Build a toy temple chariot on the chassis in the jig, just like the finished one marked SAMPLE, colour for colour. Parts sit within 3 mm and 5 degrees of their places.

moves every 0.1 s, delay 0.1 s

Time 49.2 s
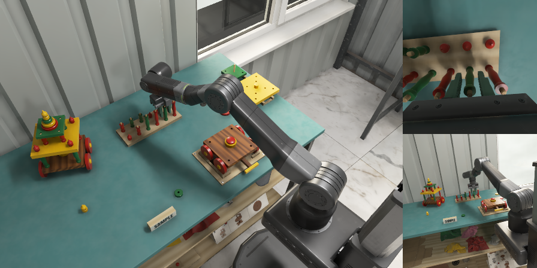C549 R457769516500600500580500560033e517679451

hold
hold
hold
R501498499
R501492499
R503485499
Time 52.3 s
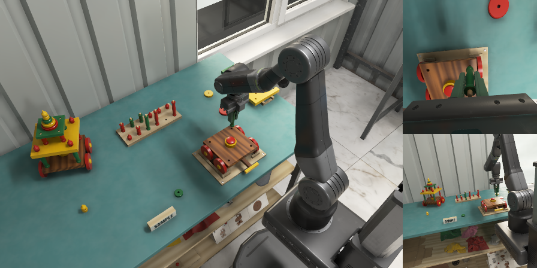C549 R531750487500600500580500560018e563628428

R500508499
R501506499
R501506499
hold
hold
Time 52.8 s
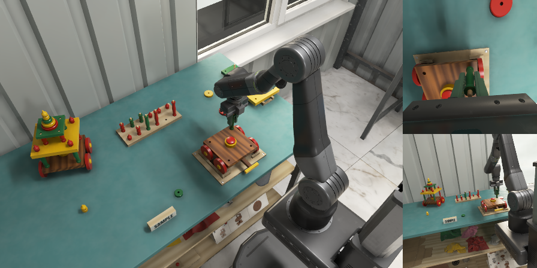C549 R531754487500600500580500560018e562629429

hold
R501500499500500499512
hold
hold
hold
R500494499
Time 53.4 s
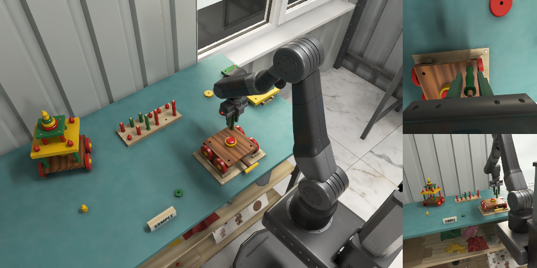C549 R531754487500600500580500560030e561630429

R500485499
R500472499
R500459500
R488462502500500500503
R468481504
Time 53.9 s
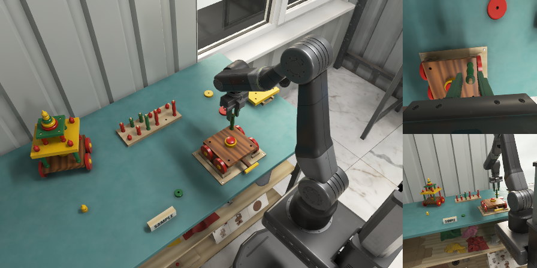C549 R530743487500600500580500560030e566626424

R452497506
R446503507
R446504507
R447504507
R448504507
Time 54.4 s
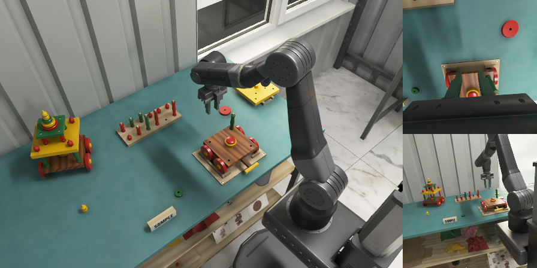C549 R506739491501600500580499560033e554632428

R448504507
R447504507
R447504507
R448504507
R448504507
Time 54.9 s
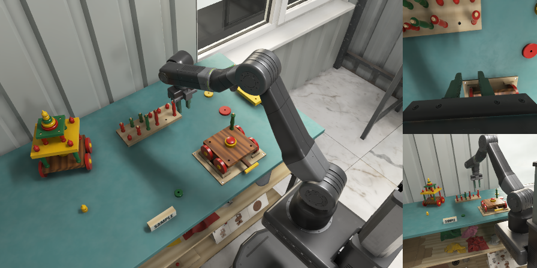C549 R477741495501600500580499560033e536645434

R448504507500501501500
R448504507
R450507507
R452512507
R464517505
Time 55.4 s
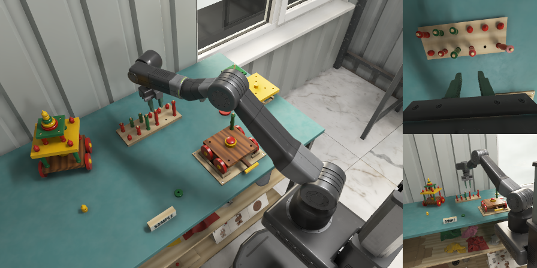C549 R449744500501600500580499559033e517668440

R482519503
R495514501
hold
hold
hold
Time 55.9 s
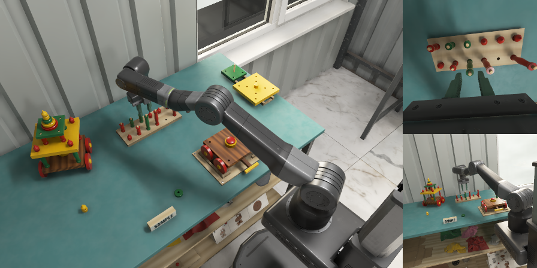C549 R438752501501600500580500559033e509683442

hold
hold
hold
R502499500
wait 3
R502507499
R502517499
R501527499
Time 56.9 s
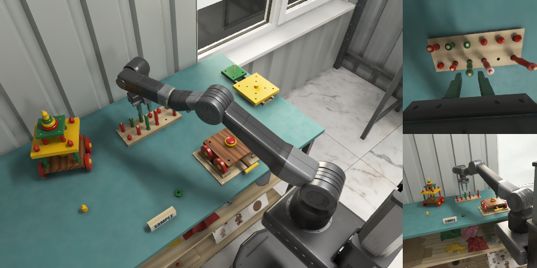C549 R439755501501600500580500559033e509683442

R501532499
R501529499
R501521499
R501510500
hold
